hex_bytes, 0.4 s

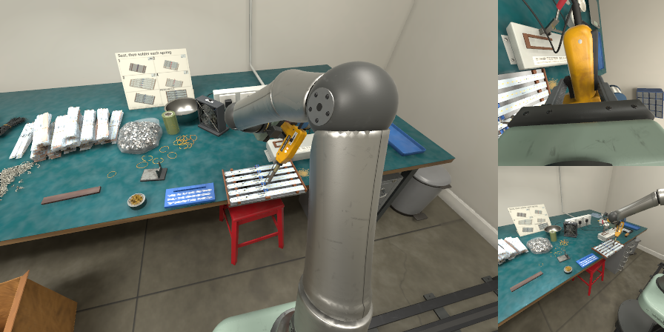R 133 423 618, 73 50 47, 55 -83 4, 57. Base. Camera 640, 0 70 72, 100 0 0

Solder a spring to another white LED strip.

81986F7BD800800800920800800800
